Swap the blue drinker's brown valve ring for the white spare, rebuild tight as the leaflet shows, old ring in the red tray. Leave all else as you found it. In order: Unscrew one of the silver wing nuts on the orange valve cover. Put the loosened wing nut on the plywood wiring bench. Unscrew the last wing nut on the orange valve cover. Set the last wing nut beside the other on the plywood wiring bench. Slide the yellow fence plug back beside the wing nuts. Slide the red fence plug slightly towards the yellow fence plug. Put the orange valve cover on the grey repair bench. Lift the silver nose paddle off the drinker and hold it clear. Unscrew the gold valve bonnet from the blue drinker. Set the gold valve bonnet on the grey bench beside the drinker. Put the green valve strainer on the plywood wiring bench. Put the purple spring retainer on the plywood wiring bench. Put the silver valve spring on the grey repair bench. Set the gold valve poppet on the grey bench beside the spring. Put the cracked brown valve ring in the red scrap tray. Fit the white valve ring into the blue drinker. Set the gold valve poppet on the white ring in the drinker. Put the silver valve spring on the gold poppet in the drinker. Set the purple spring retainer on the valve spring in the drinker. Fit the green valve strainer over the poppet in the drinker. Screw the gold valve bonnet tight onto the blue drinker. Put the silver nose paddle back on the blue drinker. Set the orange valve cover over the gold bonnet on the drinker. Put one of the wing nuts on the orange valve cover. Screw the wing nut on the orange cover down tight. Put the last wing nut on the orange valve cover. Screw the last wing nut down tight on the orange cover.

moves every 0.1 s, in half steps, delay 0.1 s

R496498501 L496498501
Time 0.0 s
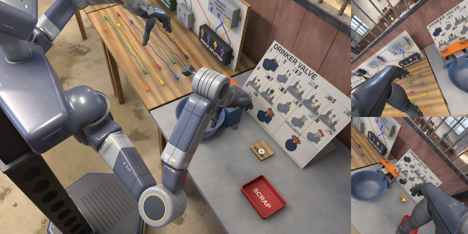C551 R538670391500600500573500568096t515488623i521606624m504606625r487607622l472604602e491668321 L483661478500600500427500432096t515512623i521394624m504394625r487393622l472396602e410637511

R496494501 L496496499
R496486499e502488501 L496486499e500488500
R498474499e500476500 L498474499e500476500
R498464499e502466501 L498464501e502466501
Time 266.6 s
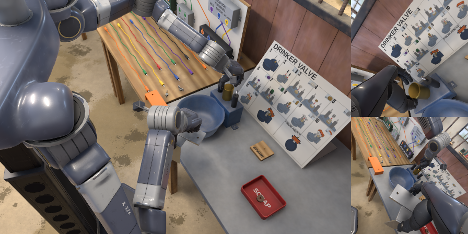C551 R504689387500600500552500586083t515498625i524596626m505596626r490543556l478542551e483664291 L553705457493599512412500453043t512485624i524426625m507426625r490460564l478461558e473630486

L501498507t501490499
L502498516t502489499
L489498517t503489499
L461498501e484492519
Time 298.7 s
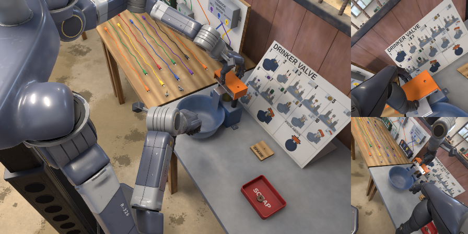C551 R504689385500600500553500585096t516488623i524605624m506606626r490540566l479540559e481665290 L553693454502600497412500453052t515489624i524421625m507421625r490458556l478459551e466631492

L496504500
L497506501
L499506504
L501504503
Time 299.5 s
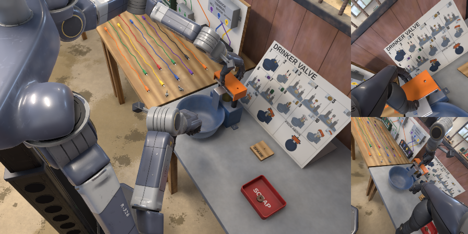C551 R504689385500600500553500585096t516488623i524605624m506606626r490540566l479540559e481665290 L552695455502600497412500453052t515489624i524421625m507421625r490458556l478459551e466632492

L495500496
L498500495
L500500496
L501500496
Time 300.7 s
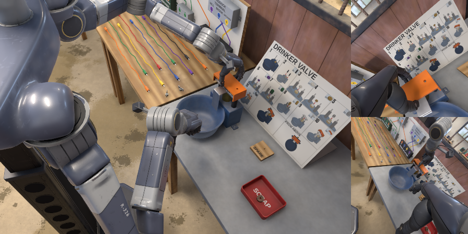C551 R504689385500600500553500585096t516488623i524605624m506606626r490540566l479540559e481665290 L552696455502600497412500453052t515489624i524422625m507422625r490458556l478459551e466633492

L497498497
L500500500
hold
hold
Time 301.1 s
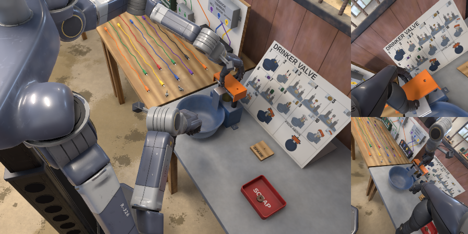C551 R504689385500600500553500585096t516488623i524605624m506606626r490540566l479540559e481665290 L552696455502600497412500453052t516489625i525421626m506421626r490457556l478459551e466633492

hold
Lt500477496i499511498m499512496
hold
L498498499
L498506499e503498497
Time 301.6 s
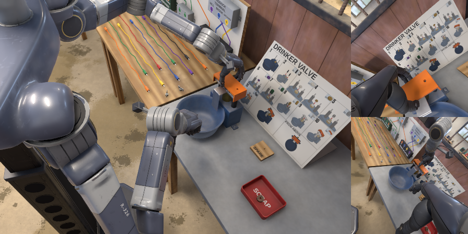C551 R504689385500600500553500585096t516488623i524605624m506606626r490540566l479540559e481665290 L552696455502600497412500453052t516489624i524422625m506422625r490457556l478459551e466633492

L498514499e504502495
L500512500
L501506503
L499502502
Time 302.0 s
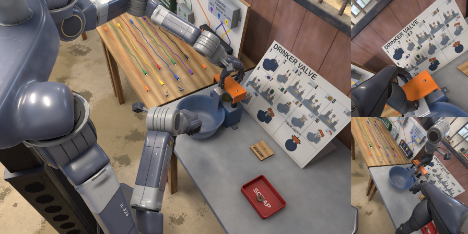C551 R504689385500600500553500585096t516488623i524605624m506606626r490540566l479540559e481665290 L553699455502600497412500453052t515490624i524422625m506422625r490457556l478459551e466633492

L495500502
L494500500
L493500497
hold
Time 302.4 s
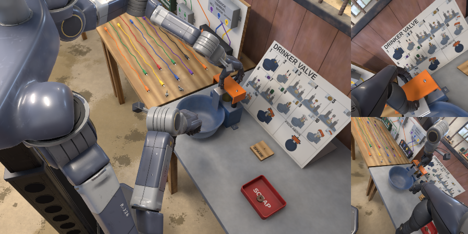C551 R504689385500600500553500585096t516488623i524605624m506606626r490540566l479540559e481665290 L552699455502600497412500453052t515490624i524422625m506422625r490457556l478459551e466634492

L495498496
L498498495
L501500496
L503500499
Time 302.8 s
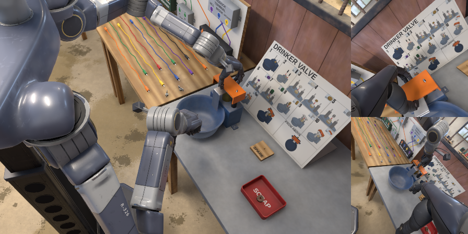C551 R504689385500600500553500585096t516488623i524605624m506606626r490540566l479540559e481665290 L552699454502600497412500453052t515489624i524422625m506422625r490457556l478459551e466634492

L502498501
L499498502
L497498503
L495500502
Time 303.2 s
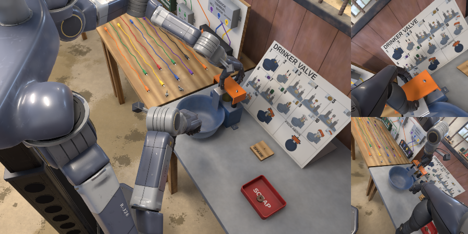C551 R504689385500600500553500585096t516488623i524605624m506606626r490540566l479540559e481665290 L553700454502600497412500453052t515489624i524422625m506422625r490457556l478459551e466634492

L493500501
L494500498
hold
hold
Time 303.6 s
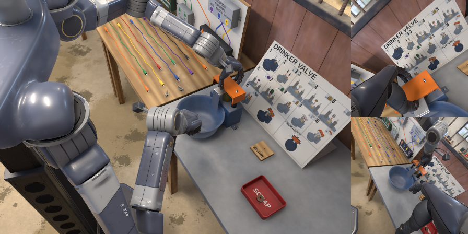C551 R504689385500600500553500585096t516488623i524605624m506606626r490540566l479540559e481665290 L552700455502600497412500453052t515489624i524422625m506422625r490457556l478459551e466634492

L499498497
hold
L498498499
hold
hold
hold
hold
L498498499
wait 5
Lt501487499i499506499m500507499
L498496499t500499500i500501500m500501500
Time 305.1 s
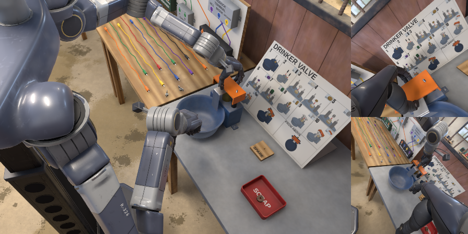C551 R504689385500600500553500585096t516488623i524605624m506606626r490540566l479540559e481665290 L552700454502600497412500453052t515489624i524422625m506422625r490457556l478459551e466634492

Lt500501500i500499500m500499500
L498494499t500502500i500497500m500497500
L498482499t500503500i500496500m500496500
L498466499t500505500i500492500m500493500r500501502l500501501e503480503
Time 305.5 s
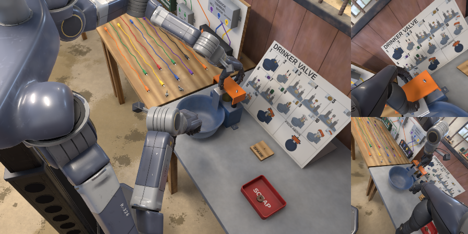C551 R504689385500600500553500585096t516488623i524605624m506606626r490540566l479540559e481665290 L552699454502600497412500453057t515492624i524419625m506419625r490457556l478459551e466634492

L497450501t500503500i500494500l500501503e501470507
L495434502t500501500r500502506e501466507
L488422508t500499500r500501504l501501505e496462511
L475422518499498502500e484462519
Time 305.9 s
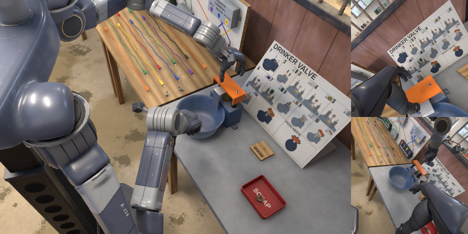C551 R504689385500600500553500585096t516488623i524605624m506606626r490540566l479540559e481665290 L552687455502600497412501453067t515495624i524413625m506413625r490459560l478460554e466628493

L450450538499492502500t500499500r500500502e464474531
L427484557502488501500r500500502l500500502e440490543
L418500564502488501500r500500502e426498545
L420502565502488501500r500500502l500500502e423498540
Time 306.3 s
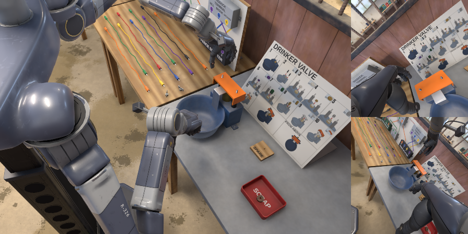C551 R504689385500600500553500585096t516488623i524605624m506606626r490540566l479540559e481665290 L540678464502600498415500447066t515494624i524413625m506413625r490459563l478460557e457623500

L420504565501488503500r500500502e421498535
L421506563501488503500e416498531
L421512561501488503500r500501501
L422524559501486503500r500501501
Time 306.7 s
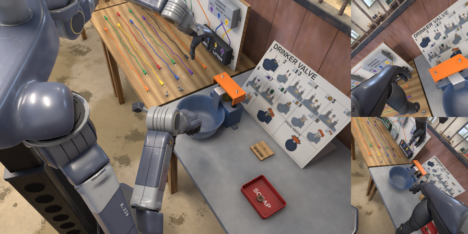C551 R504689385500600500553500585096t516488623i524605624m506606626r490540566l479540559e481665290 L523680478501600499420500440066t515494624i524413625m506413625r490459565l478460559e439622508

L431544554502488501500
L440562547502490501500e436528502
L457578532e456534497
L472592521e473542493
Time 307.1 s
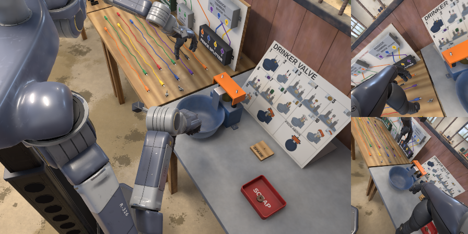C551 R504689385500600500553500585096t516488623i524605624m506606626r490540566l479540559e481665290 L508691490500600500426500433066t515494624i524413625m506413625r490460566l478460559e421627511

L485598509e489552489
L493600501e502556486
L496600499e507558483
L499596497e507556481
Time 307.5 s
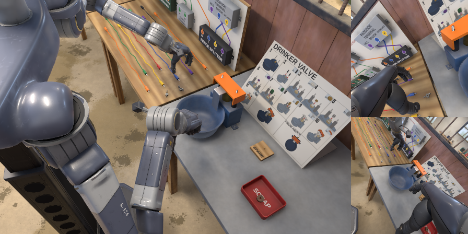C551 R504689385500600500553500585096t516488623i524605624m506606626r490540566l479540559e481665290 L506713492500600500426500433066t515494624i524413625m506413625r490460566l478460559e417638508

L499586497e510550480
L498570499
L496540499
hold
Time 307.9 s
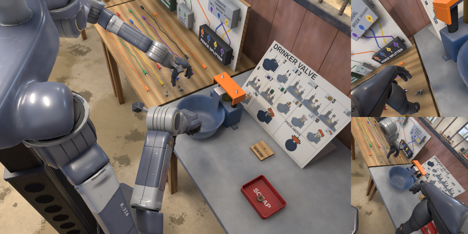C551 R504689385500600500553500585096t516488623i524605624m506606626r490540566l479540559e481665290 L506731492500600500426500433066t515494624i524413625m506413625r490460566l478460559e419649504

L498498499
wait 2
L499500497t500499500i499502500m500501500
L499508497500502500500t500490500i499510500m500509500
L496518499500504500500t500487500i500513500m500512500
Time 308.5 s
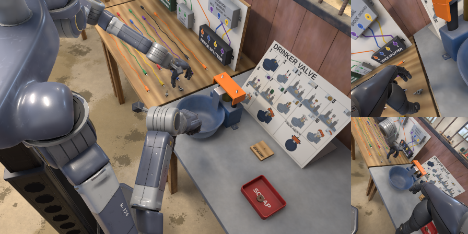C551 R504689385500600500553500585096t516488623i524605624m506606626r490540566l479540559e481665290 L506731492500600500426500433066t515494624i524413625m506413625r490460566l478460559e419650504

L496522499502504501500t500488500i500512500m500512500
L498524499t500490500i500512500m500512500
L499524497t500491500i500505500m500505500
L498522499t500498500i500505500m500505500
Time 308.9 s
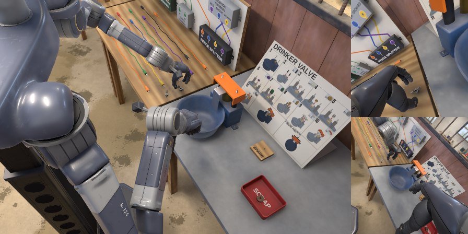C551 R504689385500600500553500585096t516488623i524605624m506606626r490540566l479540559e481665290 L506736492500600500424500435038t515481624i524428625m506427625r490460566l478460559e419652503

L498520499t500497500
L498520499e506506496
L498518499t501491498i500504499m500504499r500499498l501500499
L499514497t500498500i500501500m500501500r500499500l501500501
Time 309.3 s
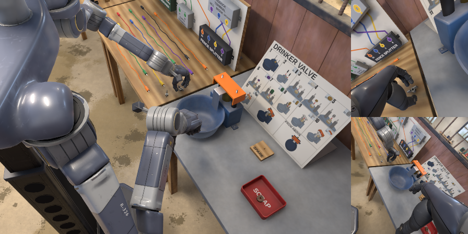C551 R504689385500600500553500585096t516488623i524605624m506606626r490540566l479540559e481665290 L506741492500600501424500435029t515476624i524432625m506432625r490460566l478460559e420655501

Lt501492498i499504499m500504499r500500499l501500499
Lt499502501i500498501m501499501r500500501l500501501
Lt500503501
Lt499504501r500500501l500500501
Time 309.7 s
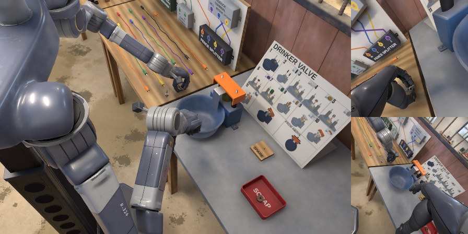C551 R504689385500600500553500585096t516488623i524605624m506606626r490540566l479540559e481665290 L506743492500600500424500435021t515470624i523435625m506434625r490460565l479461559e420656501

Lm500499500
Lt500502500
L498500499t500501500
Lt500495500i500506500m500505500
Lt500495500
Lt500495500i500506500m500505500
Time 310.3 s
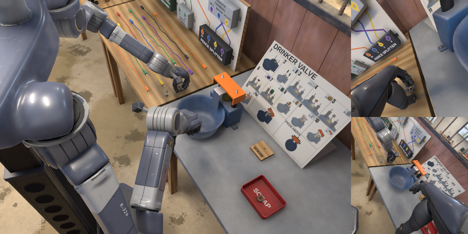C551 R504689385500600500553500585096t516488623i524605624m506606626r490540566l479540559e481665290 L506743492500600501424500435022t515472624i524435626m507435626r490460566l479461560e420656501

Lt500496500i500507500m500506500
Lt500496500i500507500m500506500
Lt500496500i500507499m500506500
Lt500496500i500508499m500506500
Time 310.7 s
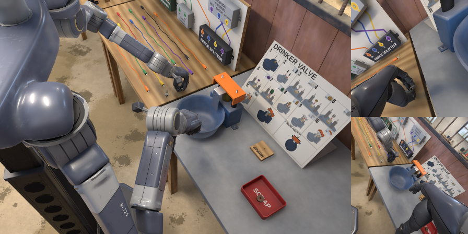C551 R504689385500600500553500585096t516488623i524605624m506606626r490540566l479540559e481665290 L506743492500600501424500435009t515467625i524443626m507442626r490460566l479461560e420656501

Lt500499499i500503499m500501499
Lt501493498i499504499m499503498r500500499l500500499
Lt501486495i498506497m499505496r500500497l500500497
Lt502482493i498508496m499508496
